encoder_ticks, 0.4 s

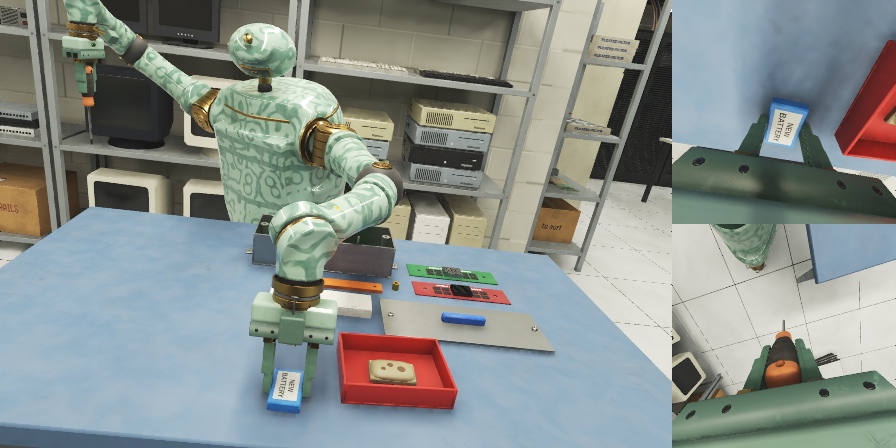R joints 162 61 -113 102 -115 144 -142, 430 -343 275, 1 0 -100, 80 60 1, 31. L joints 104 61 -88 51 112 -96 58, 602 602 17, 16 13 -98, -62 79 0, 43. Torso joints 205. Base. Camera 989 946 463, -74 -56 -36, -64 76 12
3886,2738,763,3209,739,3687,434,31,3226,2738,1043,2634,3322,960,2713,43,205,0,0,2048

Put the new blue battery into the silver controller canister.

3886,2739,763,3209,739,3687,433,0,3268,2735,1054,2629,3338,894,2735,35,205,0,0,2048
